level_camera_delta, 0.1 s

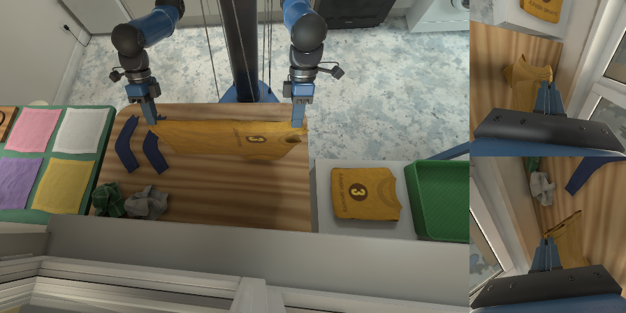R -330 562 321, -5 81 -59, 6 59 81, 4. L 112 562 286, -4 81 -58, -6 -58 -81, 4. Base. Camera 1028, -11 94 32, 99 12 0

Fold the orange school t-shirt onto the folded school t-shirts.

R498516484501500500497 L499516484501500500497 B500500500
